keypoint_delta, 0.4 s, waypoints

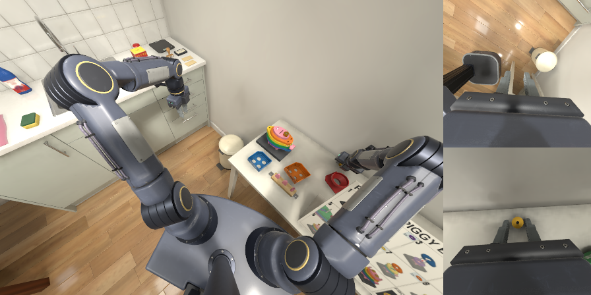R 658 731 350, 36 88 32, 67 0 -74, 34. L -190 530 538, 0 100 0, 37 0 93, 29. Base. Camera 749, 0 85 53, 100 0 0

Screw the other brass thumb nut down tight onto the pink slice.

R500502500523500475477500525 L500500500 B500500500
